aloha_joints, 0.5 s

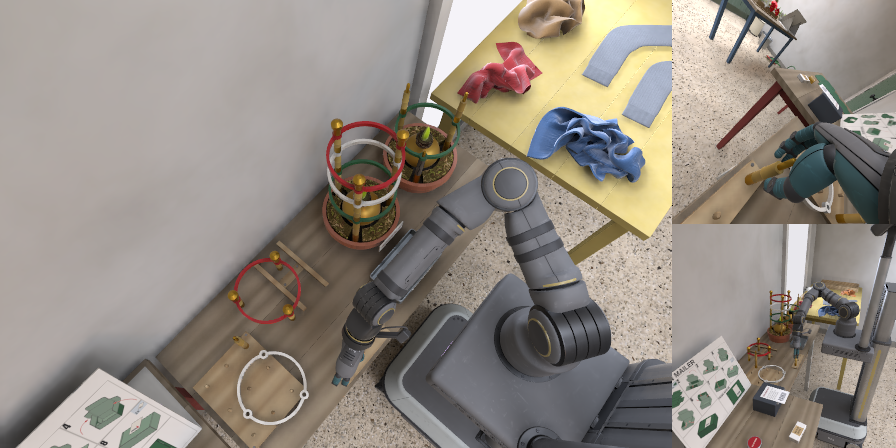R joints 34 71 73 125 -67 30 -25, 309 274 86, 1 0 -100, -17 98 0, 27, tips 12 20 105, 20 58 105, 5 59 106. Torso joints 538. Base. Camera 255 350 1106, 27 -28 -92, -75 -66 -2
[0.591, 1.232, 1.281, 2.176, -1.172, 0.529, -0.432, 0.33, 0.012, 0.020, 0.105, 0.020, 0.058, 0.105, 0.005, 0.059, 0.106, 0.538, 0.000, 0.000, 0.000]

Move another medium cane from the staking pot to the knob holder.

[0.916, 1.111, 1.699, 2.278, -0.929, 0.742, -0.358, 0.34, 0.012, 0.019, 0.104, 0.020, 0.059, 0.105, 0.005, 0.060, 0.106, 0.538, 0.000, 0.000, 0.000]
